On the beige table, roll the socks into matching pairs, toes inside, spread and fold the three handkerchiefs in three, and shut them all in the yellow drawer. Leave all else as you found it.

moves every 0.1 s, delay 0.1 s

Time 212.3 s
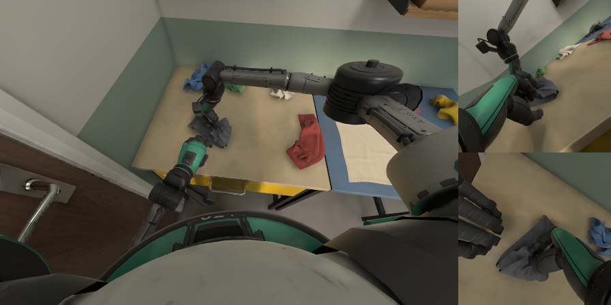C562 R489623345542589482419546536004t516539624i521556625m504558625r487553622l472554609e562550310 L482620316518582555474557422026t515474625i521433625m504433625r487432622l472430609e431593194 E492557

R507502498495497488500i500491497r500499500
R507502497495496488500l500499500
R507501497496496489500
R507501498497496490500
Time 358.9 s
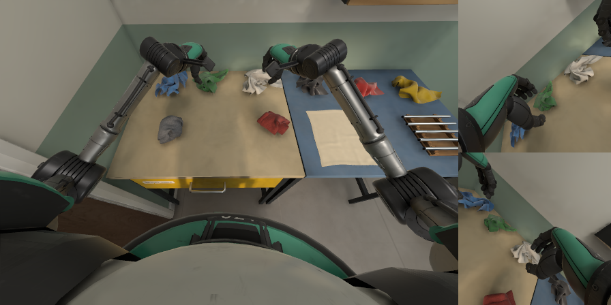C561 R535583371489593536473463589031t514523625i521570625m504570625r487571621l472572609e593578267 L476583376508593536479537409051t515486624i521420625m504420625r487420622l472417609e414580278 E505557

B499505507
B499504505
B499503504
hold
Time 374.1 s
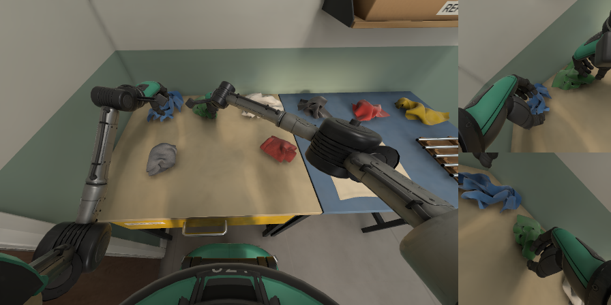C554 R483611385495598517470482594020t514529624i521565626m504564625r487565622l472566609e555558296 L439588370503593537493537407046t515484624i521423625m504423625r487421622l472419609e422593256 E500546

R501498499t501497500i500503499m500503500r500503500l500504500
R501497499t500493500i500507500m500507500r500507500l500507500
Rt500497500i500503500m500504500r500503500l500503500
R500498499t500492500i500507500m500507500r500507500l500507500
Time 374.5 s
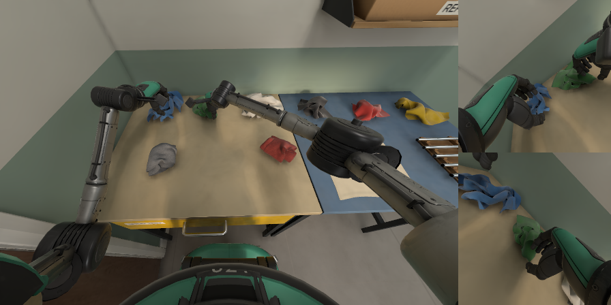C554 R483611385495598517470482594032t515524624i521571625m504570625r487571622l472573609e555558296 L439588370503593537493537407046t515484624i521423625m504423625r487421622l472419609e422593256 E500546

R500498499m500505500
hold
hold
Rr500501500
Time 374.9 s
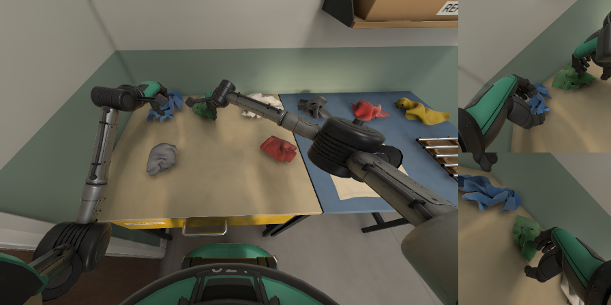C554 R483610385495598517470482594047t515516624i521578625m504577625r487578622l472580610e556558296 L439588370503593537493537407046t515484624i521423625m504423625r487421622l472419609e422593256 E500546

hold
R500499500 L500499500
R500498500e503502502 L500498500e499504503
Re506507505 Le499509506
Re508512507 L500499500e498514509
Re509514508 Le497516511
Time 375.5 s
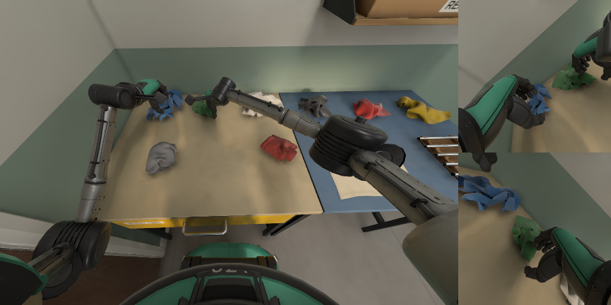C554 R484608384495598517470482594047t515516624i521578625m504578625r487578622l472580610e557557296 L439586369503593537493537407046t515484624i521423625m504423625r487421622l472419609e422593257 E500546

Re509515508 Le497517512
R500499499e508516508 L500499500e497517512
Re507514508 Le498515512
R500500500e505511506 L499500500e498512509
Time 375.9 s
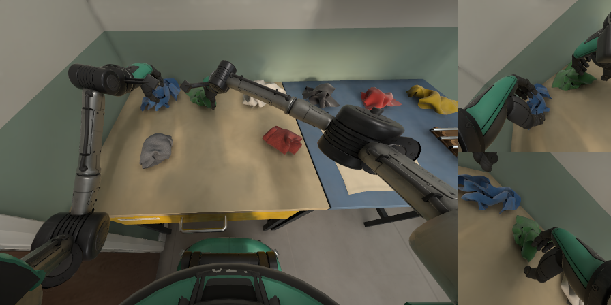C557 R483599380494598517470482594047t515516624i521578625m504578625r487578622l472580610e560554295 L439577365503593537493537407046t515484624i521423625m504423625r487421622l472419609e421591257 E500546

R500500500e502506504 Le499507505
Re500502501
R500499499
hold
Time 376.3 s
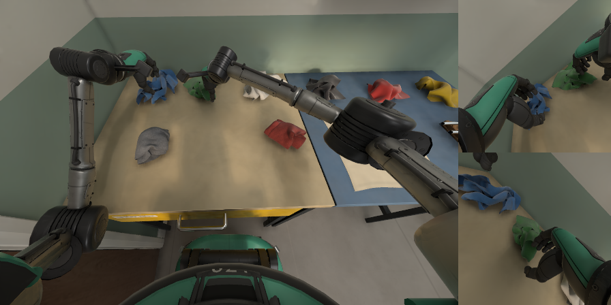C558 R484594378494598517470482594047t515516624i521578625m504578625r487578622l472580610e562553295 L439573363503593537493537407046t515484624i521423625m504423625r487421622l472419609e421589258 E500546

hold
hold
R498503508496502499500t500501500r500498500l500498500
R497505515493504498500t500507500i499497500m500498500r500496500l500497500
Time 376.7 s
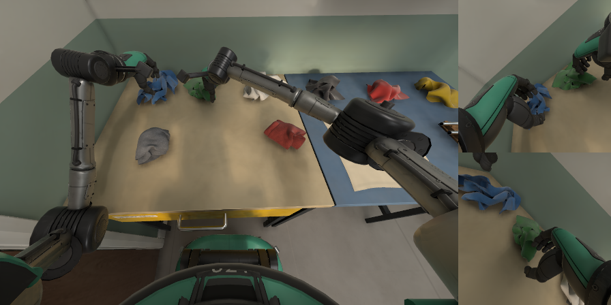C558 R484595378494598517470482594047t515516624i521578625m504578625r487578622l472580610e562553295 L439573363503593537493537407046t515484624i521423625m504423625r487421622l472419609e421589258 E500546

R496506517492505497500t500502500i500498500r500498500l500499500
R497507513492504497500t500505500i500498500r500495500l500496500
R498508507t501515497i500492499m500495499r500495500l500495500
R500508503498501499500t500502500i500499500m500499500r500498500l500497500e492497500
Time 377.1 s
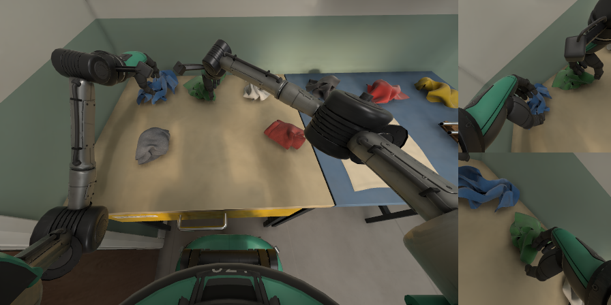C558 R482598383498600506475494597041t515519624i521576625m504576625r487575622l472577610e549549296 L439573363503593537493537407046t515484624i521423625m504423625r487421622l472419609e421589258 E500546

R501510500t500496501m500499500r500502500l500502500e498498501
R500510500i500503501e498498500
R500510500500500500500e497499499
R500511500499500500500e496500499
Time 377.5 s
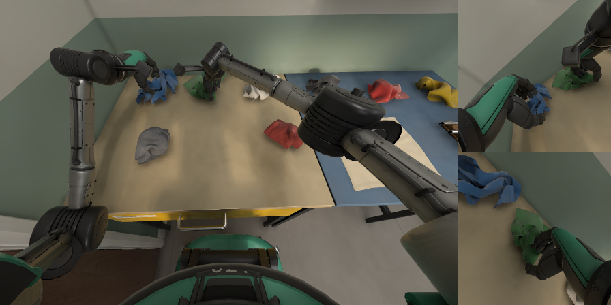C558 R482601384499600504475496597038t515521624i521574625m504574625r487574622l472576610e547548296 L439573363503593537493537407046t515484624i521423625m504423625r487421622l472419609e420589258 E500546

R501508500
hold
hold
hold
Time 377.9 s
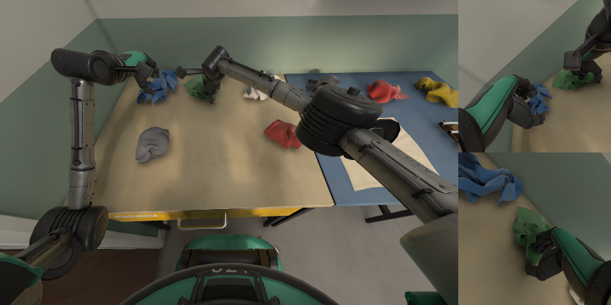C558 R482603384499600503475497597039t515520624i521574625m504574625r487574622l472577610e545547296 L439573363503593537493537407046t515484624i521423625m504423625r487421622l472419609e420589258 E500546

Rt500501500i500498500m500499500r500498500l501498500
R501505500501500500500t500506499i500497499r500494500l501494500
Rt501514498i500493499m500497500e504498501
R501505500502501500500t502520496i500491498m500496499
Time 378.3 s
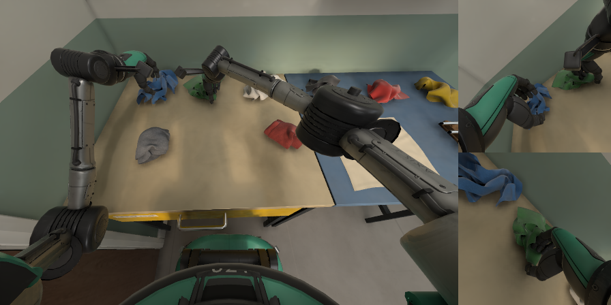C558 R482603384499600503475497597037t515520624i521572625m504573625r487571622l473573610e546547296 L439573363503593537493537407046t515484624i521423625m504423625r487421622l472419609e420589258 E500546

Rt503527492i500488497m500494498r500498500l500498500
R500504501502500501500t502525491i499487497m500492498r500497500l500497500
Rt501515494m500493499r500496500l500496500
R501502499501500501500t500506499i500493499m500495500r500496500l500495500
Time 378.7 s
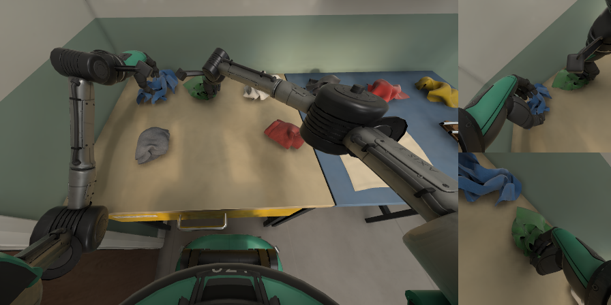C558 R482603384498600506476494597001t517547617i520561623m504565623r487567622l473569610e547547296 L439573363503593537493537407046t515484624i521423625m504423625r487421622l472419609e421589258 E500546

R501502499501500500500m500496500r500495500l500495500
R501503500501500500500t500503500r500496500l500495500
R500503500501500500500t500502500i500493499r500496500l500496500
R500503499501500500500m500497500
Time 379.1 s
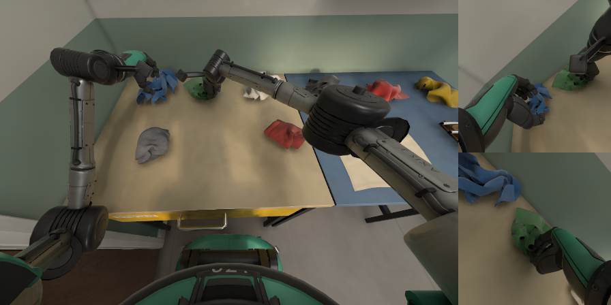C558 R482603385498600508476492597000t517547619i521560624m504562624r487561622l473563610e548547296 L439573363503593537493537407046t515484624i521423625m504423625r487421622l472419609e420589258 E500546

R501503499501500500500t500503499r500498500l500498500
R501503499501500500500t500507497i499491497m500496499r500498500l500498500
Rt500509497i499490497m500496499r500498500
R500503499501500500500t501512495i499488496m501495498
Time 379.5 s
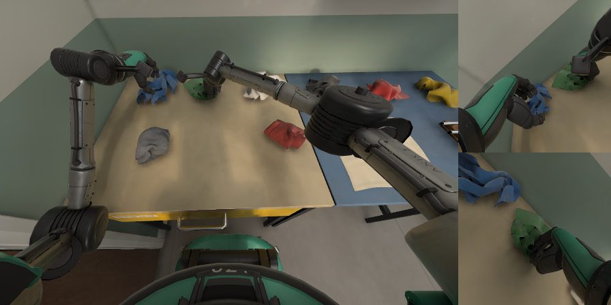C558 R482603385498599510476490596000t517546619i521560624m504560624r487559622l473560610e550548296 L439573363503593537493537407046t515484624i521423625m504423625r487421622l472419609e421589258 E500546

Rt501514494i500486495m501494498r500498500l500499500
R501504500501500500500t502515493m501493498l500498500
Ri500485495
R501504500501500501500t501516492i499484494r500499500
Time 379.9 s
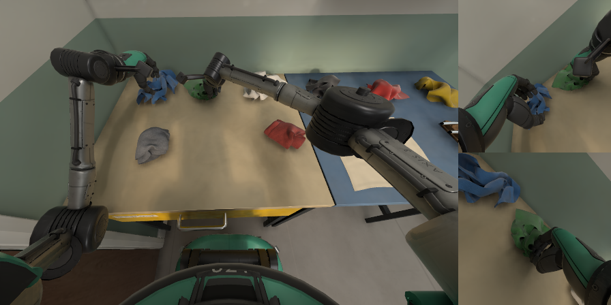C558 R482603385497599512475488596000t517547620i522560625m505559624r487556622l473559610e550548296 L439573363503593537493537407046t515484624i521423625m504423625r487421622l472419609e420589258 E500546

Rm500493497r500499500l500499500
R501504499501500500500t501517492r500498500l500499500
Rm500493497
hold
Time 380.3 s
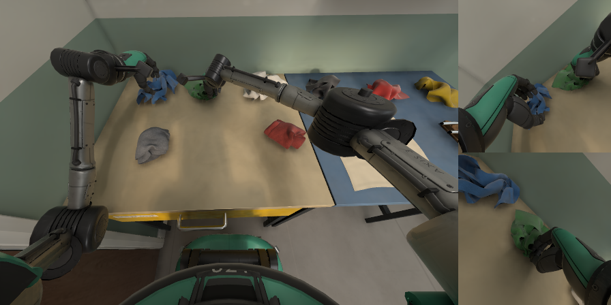C558 R482603385497599514475486596000t518547620i522560625m504559624r487555622l473557610e552548296 L439573363503593537493537407046t515484624i521423625m504423625r487421622l472419609e420589258 E500546

Ri498483493m500492497l500499500
hold
R501503500
R501500499
R501497498500501500500
R501494498i500482493
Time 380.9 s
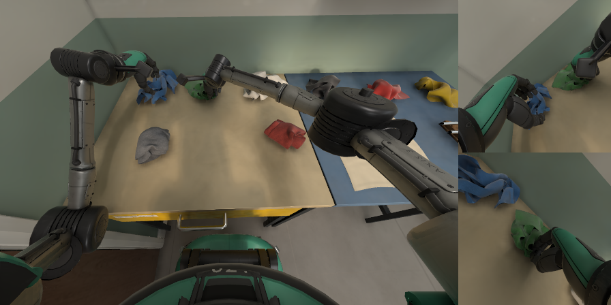C558 R482603384497599514476486596000t517548620i520560625m504558625r487554622l472556610e552548296 L439573363503593537493537407046t515484624i521423625m504423625r487421622l472419609e421589258 E500546

R501492498501500500500t502517491r500499500l500499500
R501491498e506494501
R501492497501500500500t502516492i498482493e507494502
R501492497501500501500m500496499r500499500e506495502
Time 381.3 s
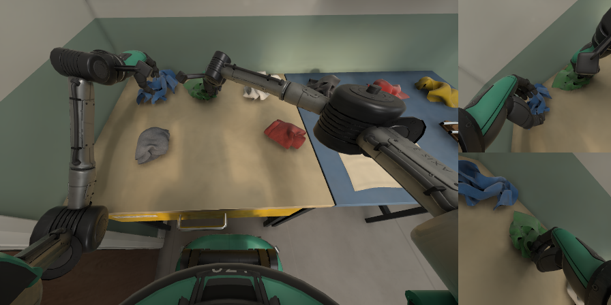C558 R483600384497599515476485596000t516550619i523559625m504554623r487553622l472555610e554547297 L439573363503593537493537407046t515484624i521423625m504423625r487421622l472419609e421589258 E500546

R501492498
R501491498l500499500
R500492497501500500500t503516492i497482493m501496498r500499500
hold
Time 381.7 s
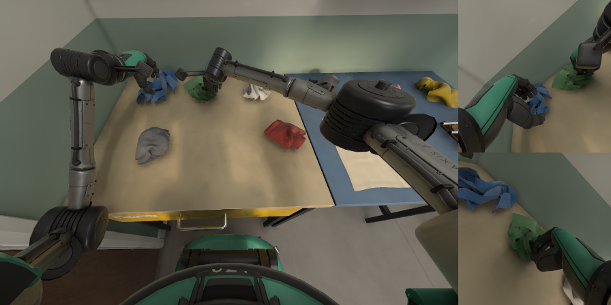C558 R483597383496599516476484596000t516550619i523558625m504554624r487553622l472555610e556546297 L439573363503593537493537407046t515484624i521423625m504423625r487421622l472419609e420589258 E500546

Rm501495498
Rr500499500l500499500
Rt503516491
R501499499
R502494497i499481493
R503490494502499501500
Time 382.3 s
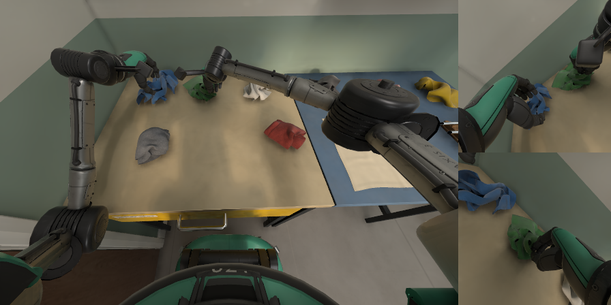C558 R483596383496599517476483596000t515551620i521559626m504554624r487551622l472553610e557545297 L439573363503593537493537407046t515484624i521423625m504423625r487421622l472419609e421589258 E500546

R504487492t503517491
R504487492502499501500i498482492m500494498l500499500
R504486492502499500500i498482492r500499500
R505487492503499500500
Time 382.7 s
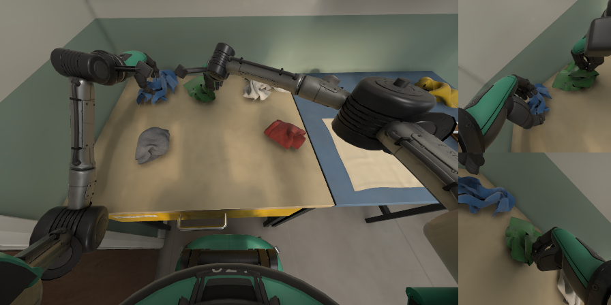C558 R484591380495598519475480595000t515550620i522557626m504554624r487551622l472553610e562544297 L439573363503593537493537407046t515484624i521423625m504423625r487421622l472419609e420589258 E500546

R504487492t503518491m501494497
R504487492502499501500
R504487492502499501500i498482492
R504488493502499501500
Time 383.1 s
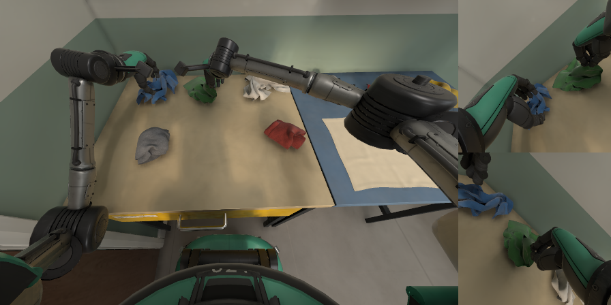C558 R486586377494597522474477594000t515551620i522557626m504554624r487550622l472552610e568543297 L439573363503593537493537407046t515484624i521423625m504423625r487421622l472419609e420589258 E500546

R502492496
hold
R500500499l500499500
hold
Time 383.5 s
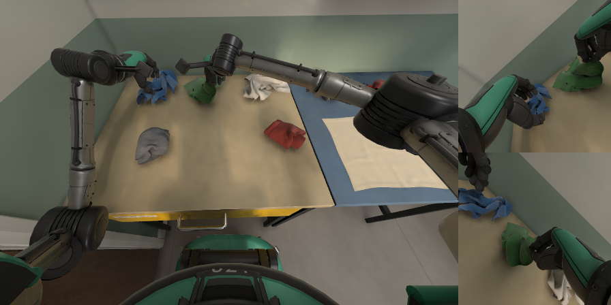C558 R487583375493597524473475593000t516552620i524556626m504554624r487550622l472552610e571543296 L439573363503593537493537407046t515484624i521423625m504423625r487421622l472419609e421589258 E500546

hold
hold
hold
hold
R500499500
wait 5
R501498499501500500500 L500499499
R502489496503499501500 L500499496502500500500
R503479492506498502500e514493498 L500500493503501500500
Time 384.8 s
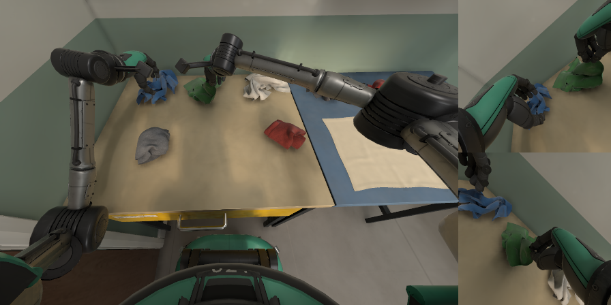C558 R487583375493597525473474593000t516552620i524556626m504554624r487550622l472551610e571543296 L439573363503593537493537407046t515484624i521423625m504423625r487421622l472419609e421589258 E500546

R503473490508497502500e517491498 L500500491504501499500
R503473489508497502500 L499500491504501499500
R502474489507497503500 L499501491504501499500
R502474490507498503500 L499501492504501500500
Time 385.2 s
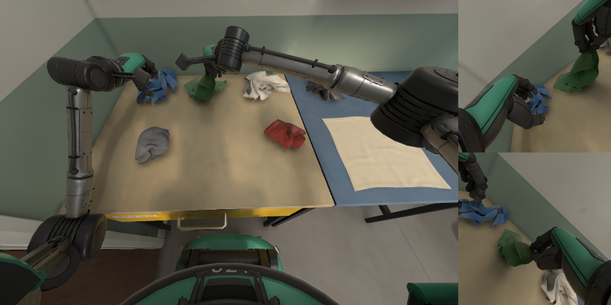C558 R488573372489594533471465589000t516552620i524556626m504554624r487550622l472551610e577540296 L439573360504591541492542409046t515484624i521423625m504423625r487421622l472419609e420591253 E500546

R502475490507498502500 L499502492503501500500
R502476489507498502500i496483493 L499501493504501500500
R501476489508497503500 L499501493504501499500
R501478489508497503500e513495495 L499502493504502499500
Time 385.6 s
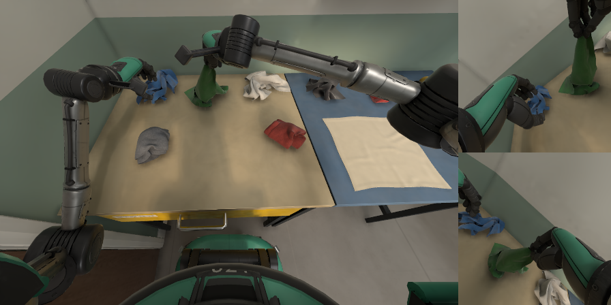C558 R489562368485589542470455584000t516552620i523556626m504554624r487550622l472551610e582538294 L439573357505589546491547412046t515484624i521423625m504423625r487421622l472419609e419593248 E500546

R501479488508497504500i497482492r500499500 L499502494504502499500
R501478488507497504500 L498502494504502500500
R501480488507497503500 L498503494503502500500
R501479488508497503500 L498503494504502499500
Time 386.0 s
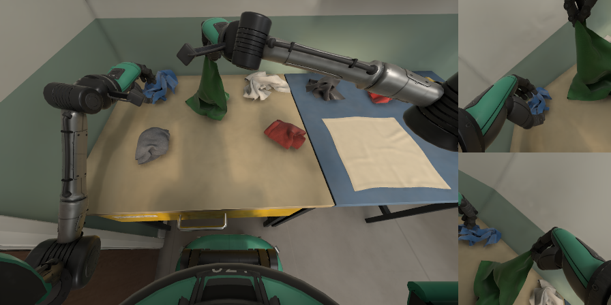C558 R489554364479583551469444577000t514552620i518557626m504554624r487550622l472551610e587538292 L438574355507586551489552415046t515484624i521423625m504423625r487421622l472419609e419595242 E500546

R501481488508497503500m501493497 L498503495504502499500
R501481488507497503500 L499504494504501499500
R501481488507497503500i502480492 L499504495504502500500
R501483488507497503500e509498495 L498504495503502500500
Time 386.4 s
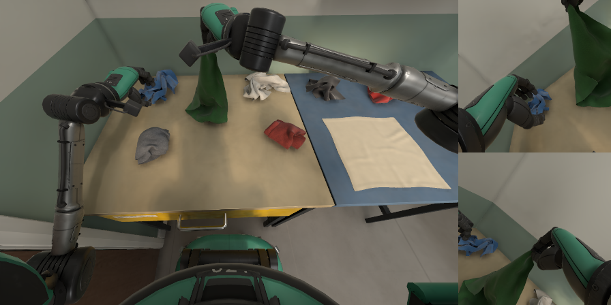C558 R489545359473576559468435569000t513552620i518558626m503554625r487549622l472551610e591538290 L438575353509583555487556418046t515484624i521423625m504423625r487421622l472419609e418596237 E500546

R500489492505498502500 L498502497502501500500
hold
hold
hold
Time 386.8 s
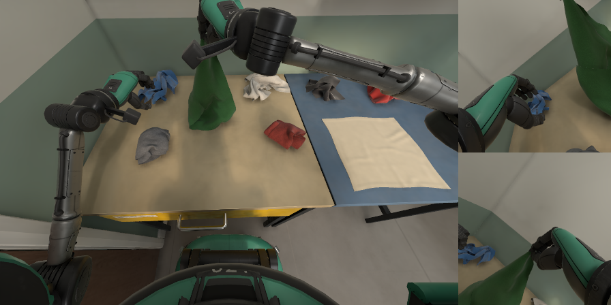C558 R489540356469571563469430564000t515552620i521557626m504554625r487549622l472551610e594538289 L438577352510581558486559420046t515484624i521423625m504423625r487421622l472419609e418596234 E500546

hold
hold
hold
R500494499e497511498 L500495500e497495500
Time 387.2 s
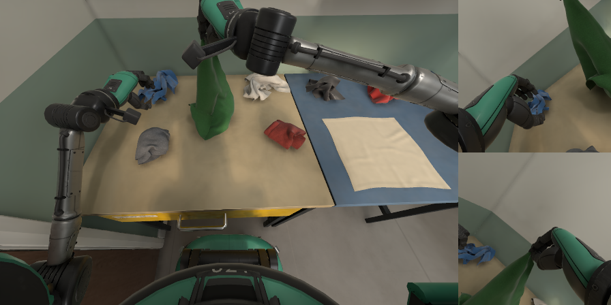C558 R489540356469571563469430564000t515552620i521557626m504554625r487549622l472551610e594538289 L438577352510581558486559420046t515484624i521423625m504423625r487421622l472419609e418596234 E500546

R500485498501500500500e491521494 L500486500501500500500e492484498
R500475498e486522490 L500476499e488473497
R500470498e482516488 L500470498e488468498
R500471499e481510488 L501471498e490468499
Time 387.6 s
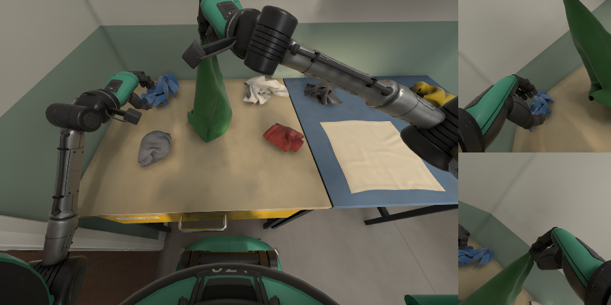C557 R489539358469571564468429563000t515552620i521557626m504554625r487549622l472551610e591548288 L438576354510580559486560421046t515484624i521423625m504423625r487421622l472419609e415595235 E500546

R500476500e483505487 L501476500e493470498
R501479502e484502487 L500480501e494471497
R500482502500500501500e483503486 L500483501e494472496
R500488501e482505484 L500488500e494473494
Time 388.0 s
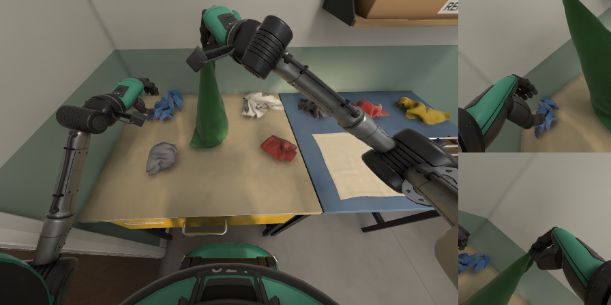C554 R489540363469571563468430563000t515552620i521557626m504554625r487549622l472551610e583562289 L438577359510580559486559421046t515484624i521423625m504423625r487421622l472419609e412594240 E500546

R500496501e483511486 L500496500499500500500e495483495
Re489510493 L500501500
R500503501
hold
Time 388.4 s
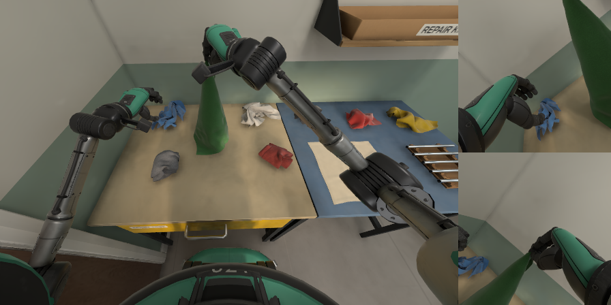C552 R489545366469571563468430564000t515552620i521557626m504554625r487549622l472551610e577572287 L438581362510581558486559420046t515484624i521423625m504423625r487421622l472419609e410593241 E500546

hold
hold
hold
B494498500
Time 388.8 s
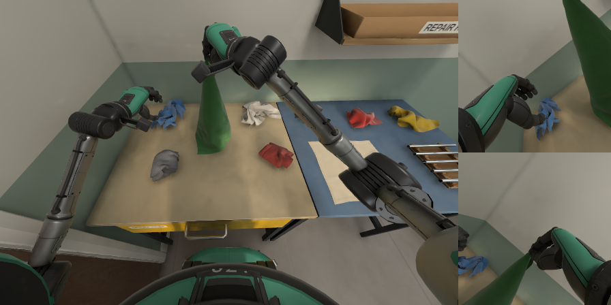C552 R489544366469571563469430564000t515552620i521557626m504554625r487549622l472551610e577572286 L438581362510581558486559420046t515484624i521423625m504423625r487421622l472419609e410593241 E500546

B481495501
B466491503
B457488504
B459488503
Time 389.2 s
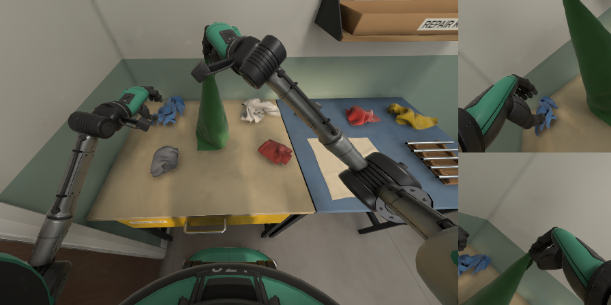C553 R489545365469571563468430564000t515552620i521557626m504554625r487549622l472551610e578571284 L438581361510581557486558420046t515484624i521423625m504423625r487421622l472419609e410593239 E500546

B470492502
B486497501
hold
hold
